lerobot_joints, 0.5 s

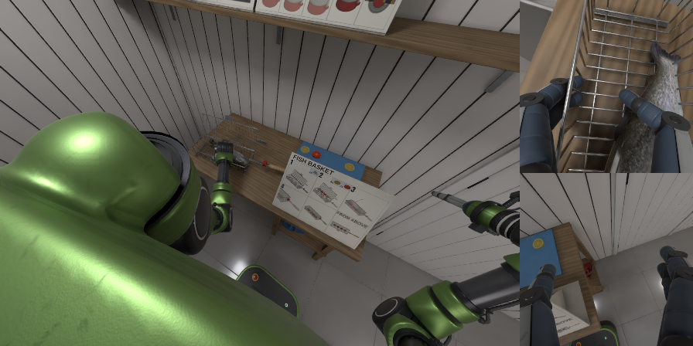R joints 21 23 122 49 -104 94, 625 -320 1242, 66 -11 -74, -17 -99 0, 126, tips 0 -75 146, 12 74 147, -12 74 147. L joints 40 14 81 -12 -43 150, 480 668 936, -14 56 -82, 96 29 4, 44, tips 0 24 142, 12 -36 146, -12 -37 146. Torso joints 737. Base. Camera 89 43 1732, 46 35 -82, 60 -80 0
{"right_j1.pos": 20.5, "right_j2.pos": 23.3, "right_j3.pos": 121.7, "right_j4.pos": 48.7, "right_j5.pos": -104.2, "right_j6.pos": 93.9, "right_grip.pos": 100, "right_thumb_x.pos": 0.0, "right_thumb_y.pos": -74.9, "right_thumb_z.pos": 145.6, "right_index_x.pos": 11.5, "right_index_y.pos": 73.7, "right_index_z.pos": 146.7, "right_middle_x.pos": -11.5, "right_middle_y.pos": 73.7, "right_middle_z.pos": 146.7, "left_j1.pos": 39.8, "left_j2.pos": 13.9, "left_j3.pos": 81.0, "left_j4.pos": -12.3, "left_j5.pos": -43.0, "left_j6.pos": 149.5, "left_grip.pos": 35, "left_thumb_x.pos": 0.0, "left_thumb_y.pos": 24.4, "left_thumb_z.pos": 142.3, "left_index_x.pos": 11.5, "left_index_y.pos": -35.8, "left_index_z.pos": 146.2, "left_middle_x.pos": -11.5, "left_middle_y.pos": -37.1, "left_middle_z.pos": 146.2, "t1.pos": 737.0, "forward.pos": 0.0, "left.pos": 0.0, "turn_left.pos": 0.0}

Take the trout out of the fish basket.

{"right_j1.pos": 20.5, "right_j2.pos": 23.3, "right_j3.pos": 121.8, "right_j4.pos": 48.7, "right_j5.pos": -104.2, "right_j6.pos": 94.0, "right_grip.pos": 100, "right_thumb_x.pos": 0.0, "right_thumb_y.pos": -74.8, "right_thumb_z.pos": 145.6, "right_index_x.pos": 11.5, "right_index_y.pos": 73.6, "right_index_z.pos": 146.8, "right_middle_x.pos": -11.5, "right_middle_y.pos": 73.6, "right_middle_z.pos": 146.8, "left_j1.pos": 39.7, "left_j2.pos": 14.2, "left_j3.pos": 80.6, "left_j4.pos": -12.5, "left_j5.pos": -43.2, "left_j6.pos": 149.6, "left_grip.pos": 63, "left_thumb_x.pos": 0.0, "left_thumb_y.pos": 49.8, "left_thumb_z.pos": 145.4, "left_index_x.pos": 11.5, "left_index_y.pos": -46.6, "left_index_z.pos": 146.5, "left_middle_x.pos": -11.5, "left_middle_y.pos": -46.5, "left_middle_z.pos": 146.7, "t1.pos": 737.2, "forward.pos": 0.1, "left.pos": 0.0, "turn_left.pos": 0.0}
